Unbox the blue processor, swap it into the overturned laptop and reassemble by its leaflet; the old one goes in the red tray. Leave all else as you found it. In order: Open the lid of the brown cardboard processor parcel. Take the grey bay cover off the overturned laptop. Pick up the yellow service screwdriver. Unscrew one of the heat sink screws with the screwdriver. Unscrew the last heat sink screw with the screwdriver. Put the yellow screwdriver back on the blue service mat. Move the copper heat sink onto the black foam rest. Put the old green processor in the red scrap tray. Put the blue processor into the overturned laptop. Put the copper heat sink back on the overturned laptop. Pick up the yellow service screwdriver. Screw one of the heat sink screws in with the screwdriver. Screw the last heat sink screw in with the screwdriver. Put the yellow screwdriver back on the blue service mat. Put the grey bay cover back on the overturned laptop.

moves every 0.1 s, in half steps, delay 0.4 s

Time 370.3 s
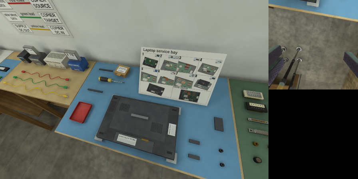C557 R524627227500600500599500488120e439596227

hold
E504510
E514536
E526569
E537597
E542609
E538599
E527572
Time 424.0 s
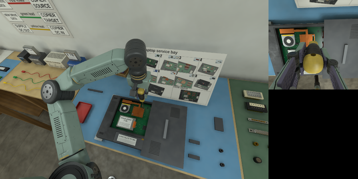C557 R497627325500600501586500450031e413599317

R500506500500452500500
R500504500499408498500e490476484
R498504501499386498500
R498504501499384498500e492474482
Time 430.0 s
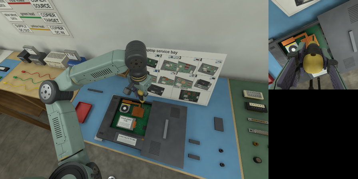C557 R497628325500600501583501444031e412596315

R499504498500386500500e497498499
R499504498497386499500e498502501
R499504498499386498500e497502499
R499504498499384498500e498504501
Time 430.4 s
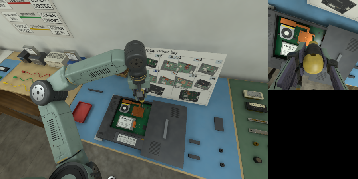C557 R496628325500600501597500522031e410591312

R499504498497386499500e498504501
R499504498497388499500e498500501
R499504498499386498500e498502501
R501504497499384498500e500510506
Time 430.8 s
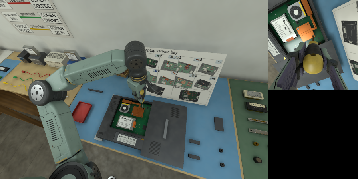C557 R496628325500600501548499588031e410591312

R501504497497386499500e501502502
R501504497497386499500e500500500
R501504497499388498500e501508504
R502504499499386498500e500502500
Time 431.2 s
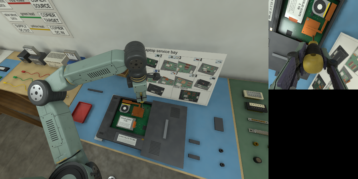C557 R496628324500600501468499595031e410591312

R502504499497388499500e502498499
R502504499497388499500e501506504
R502504499499386498500e503510508
R503504501499384498500e501500502
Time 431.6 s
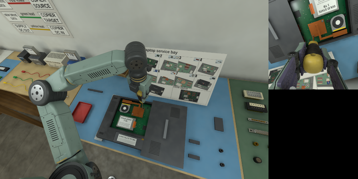C557 R496628324500600501408499539031e410590311

R503502501497386499500e502496499
R503502501499388498500e501502502
R501502502499394498500
R501502502499434498500
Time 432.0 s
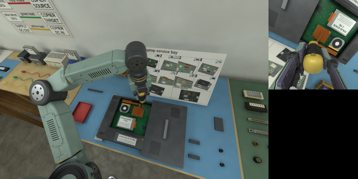C557 R497628324500600501410500457031e410590312

hold
R502502499500496500500
hold
hold
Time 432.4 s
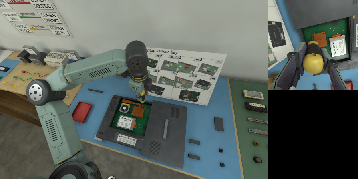C557 R497628324500600501458501409031e410588310

R500496500
R500490500
R500488500
R500490500500508500500e504508505
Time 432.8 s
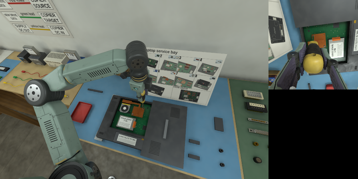C557 R497628324500600501460501408031e410587310

R495496498500546500500
R490500495500588500500
R487500492501608502500
R485500493501610502500
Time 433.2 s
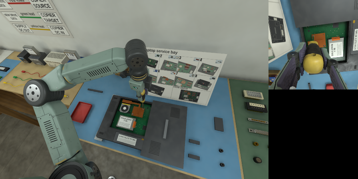C557 R497626324500600501458501409031e410587310

R485500493499610503500e497532516
R485500494499610503500e492508501
R487500494500608500500e487500494
R485500494500610500500e485500493
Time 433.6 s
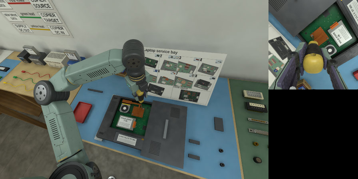C557 R494626323501600501408501461031e410597315

R485500494500612500500e484494491
R486500496500610500500e484494491
R486498496500612500500e487500494
R486500496501612502500e488502496
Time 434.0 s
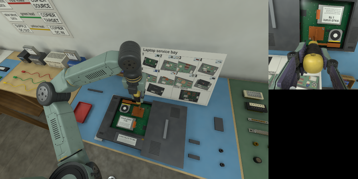C557 R491626322500600500409500542031e407599315

R486500496501612502500e487496492
R486500496500610500500e487496492
R487498498500612500500e490502495
R489500498500610500500e490504497
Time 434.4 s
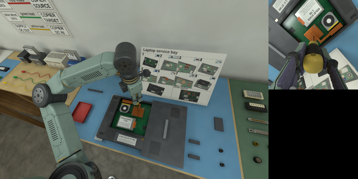C557 R488626321500600501469499595031e404598313

R489500498499612503500e489498493
R488500496501610502500e489496491
R490498495500612500500e490502495
R490498497500612500500e491506499
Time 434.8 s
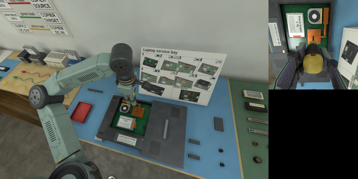C557 R485626320500600501550499587031e402599312

R490500497499614503500e492500496
R490500495501612502500e491498493
R490500495500612500500e490504495
R490500495500604500500e490504497
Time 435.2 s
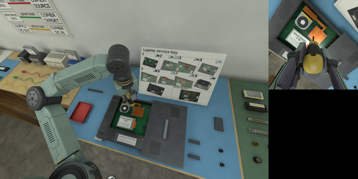C557 R483626320500600501597499523031e399599311

R494500496500566500500e495500498
R497500499501524502500
hold
hold
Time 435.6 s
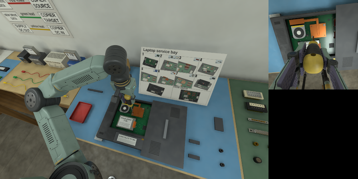C557 R481626319500600501583500445031e397599310

R501508497
R501516496
R501516497
R500510500499492498500
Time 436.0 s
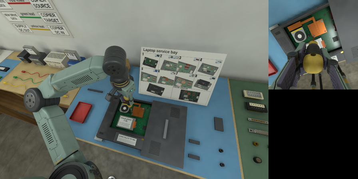C557 R481626318500600501577501436031e397599310

R500506500499456498500
R500508500499416498500
R498508501499398498500e483446457
R498506501499392498500e490464470
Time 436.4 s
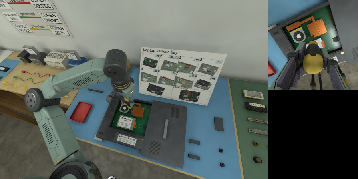C557 R481629318500600501578501438031e397600310

R498504501500392500500e495492491
R500504500500390500500e499500498
R499504498499394498500e497498497
R497504499499394498500e496504499
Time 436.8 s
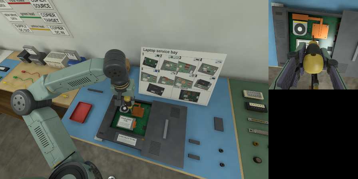C557 R480629318500600501600500501031e394591303

R499504498499394498500e497506503
R499504498497392499500e498502501
R501504497499392498500e499498498
R501504497499390498500e498504501
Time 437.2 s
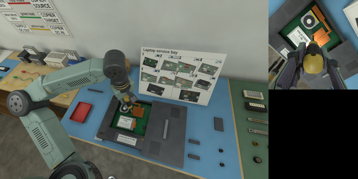C557 R480629318500600501568499573031e394591303

R501504497499392498500e499506503
R502504499499392498500e500502500
R502504499499394498500e499500498
R504504499499400498500e499506504
